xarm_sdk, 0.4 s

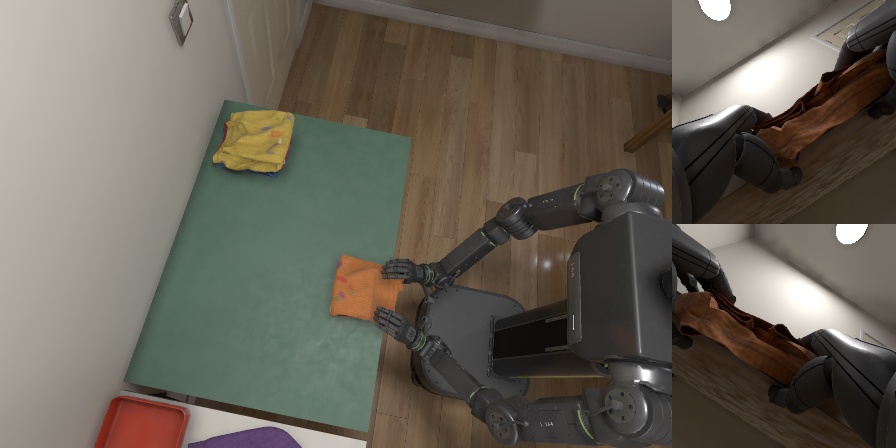R 485 -46 -18, 95 25 -17, 16 5 99, 31, tips 14 27 103, 18 71 105, 3 70 106, -11 68 102, -23 63 92. L 486 62 -19, 95 -26 -17, -17 5 -99, 41, tips 13 -21 103, 18 -74 105, 3 -75 105, -11 -72 102, -23 -69 92. Base. Camera 651 275 1155, 1 -36 -93, -98 -20 7
right.set_servo_cartesian([485.1, -45.9, -18.0, 99.8, 0.1, 104.8])
right.set_gripper_position(323)
right.move_thumb(13.5, 27.3, 102.7)
right.move_index(17.8, 70.6, 105.5)
right.move_middle(3.1, 70.5, 105.6)
right.move_ring(-11.1, 68.4, 101.8)
right.move_little(-23.3, 63.4, 91.9)
left.set_servo_cartesian([486.0, 62.1, -19.2, -99.9, 0.2, -105.0])
left.set_gripper_position(434)
left.move_thumb(13.1, -21.1, 103.4)
left.move_index(17.9, -74.3, 105.1)
left.move_middle(3.1, -75.2, 105.0)
left.move_ring(-11.0, -72.2, 101.9)
left.move_little(-23.2, -69.1, 92.1)
base.move(0.0, 0.0, 0.0)

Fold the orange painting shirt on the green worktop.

right.set_servo_cartesian([484.6, -46.3, -20.9, 100.2, 0.1, 104.9])
right.set_gripper_position(174)
right.move_thumb(13.5, 28.2, 101.8)
right.move_index(17.7, 60.1, 104.5)
right.move_middle(3.1, 62.5, 104.5)
right.move_ring(-10.7, 67.9, 102.1)
right.move_little(-23.3, 63.0, 91.9)
left.set_servo_cartesian([485.5, 62.3, -21.2, -100.1, 0.2, -105.0])
left.set_gripper_position(310)
left.move_thumb(13.4, -31.1, 101.6)
left.move_index(17.4, -65.9, 105.0)
left.move_middle(3.1, -70.6, 105.1)
left.move_ring(-10.0, -69.2, 101.9)
left.move_little(-23.1, -70.7, 92.1)
